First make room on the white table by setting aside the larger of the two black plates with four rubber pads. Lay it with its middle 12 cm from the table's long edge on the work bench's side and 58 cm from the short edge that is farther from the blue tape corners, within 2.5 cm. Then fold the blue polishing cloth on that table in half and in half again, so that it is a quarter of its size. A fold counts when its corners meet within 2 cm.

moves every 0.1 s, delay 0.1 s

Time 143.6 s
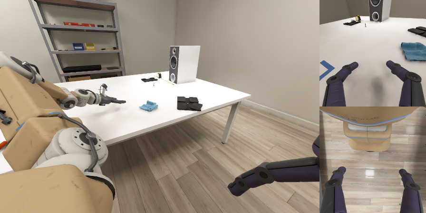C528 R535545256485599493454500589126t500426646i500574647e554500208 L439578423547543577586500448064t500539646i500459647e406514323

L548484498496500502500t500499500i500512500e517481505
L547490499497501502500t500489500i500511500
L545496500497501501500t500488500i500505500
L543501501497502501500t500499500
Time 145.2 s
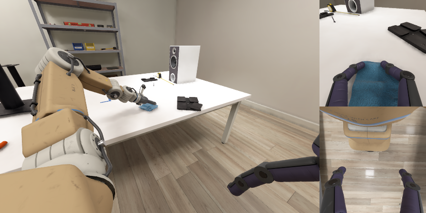C528 R535544256485599493454500589126t500426646i500574647e554500208 L486587428551553568581498441037t500527646i500473646e424517341

L500501500
L499491499
L499482498i500499501
L499476498500499500500
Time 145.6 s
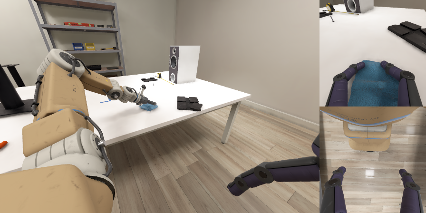C528 R535544256485599493454500589126t500426646i500574647e554500208 L486586428551553568580498441037t500527646i500474646e424517341

L499475497
L500484498
L500492499
hold
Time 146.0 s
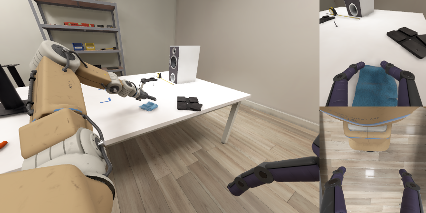C528 R535544256485599493454500589126t500426646i500574647e554500208 L486579428550553568581498441038t500527646i500473647e424512338

hold
L491489486501497499500t500506500i500495500e492493490
L483480473502493499500t500518500i500483500
L478475466503492499500t500529500i500472500
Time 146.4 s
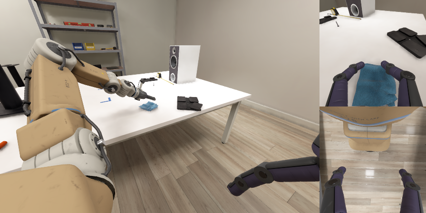C528 R535544256485599493454500589126t500426646i500574647e554500208 L482575423548552571584498445048t500533646i500468647e421507333

L478477467503492500500t500535500i500464500
L478477467502492499500t500532499i500469499e488481468
L479477468502492499500t500520499i500478498e482489467
L479477468502492499500e478497466
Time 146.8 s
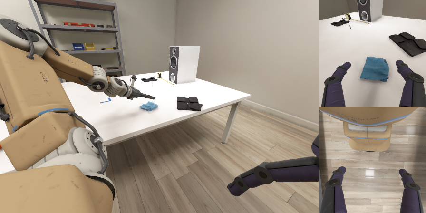C528 R535545256485599493454500589126t500426646i500574647e554500208 L473566409540548578589499455125t500572646i500431647e415499318

L480479470502493500500e481498467
L487486481501496500500i500498500e491498480
Le498499494
hold
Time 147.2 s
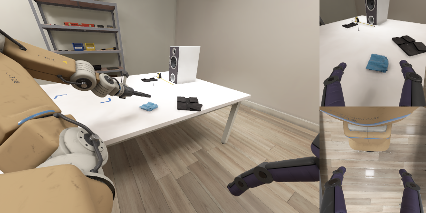C528 R535545256485599493454500589126t500426646i500574647e554500208 L468561402535546582592499461126t500574646i500426646e409499309

hold
hold
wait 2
L500497499
hold
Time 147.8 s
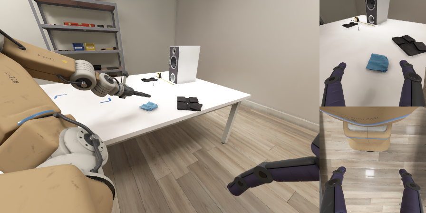C528 R535545256485599493454500589126t500426646i500574647e554500208 L468561402535547581592499461126t500574646i500426646e409499309

hold
hold
L483505506501501500500e481524501
L467512513502503499500e469538499
L460516516502504499500e473537498
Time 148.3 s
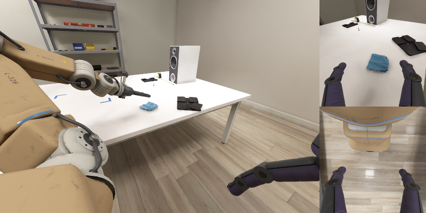C528 R535545256485599493454500589126t500426646i500574647e553500208 L465561403535546581592500461126t500574646i500426646e406502308

L460515516502504499500e483526499
L461515516502504499500e490520501
L460514516503504499500
L460514516503504499500
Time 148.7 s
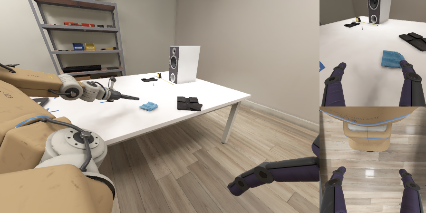C528 R535545256485599493454500589126t500426646i500574647e554500208 L447569411542543580589499454126t500574646i500426646e397516307

L460514516502503499500e498514512
L461514516502503499500e505507520
L460514516502503499500e507509525
L459515517503504499500e506518527
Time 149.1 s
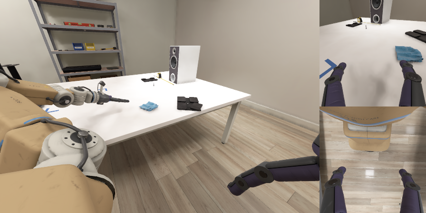C528 R535544256485599493454500589126t500426646i500574647e554500208 L430576418547540579586499449126t500574646i500426646e397521313

L462513516503503499500e503526524
L477508509502502500500
L491501503
hold
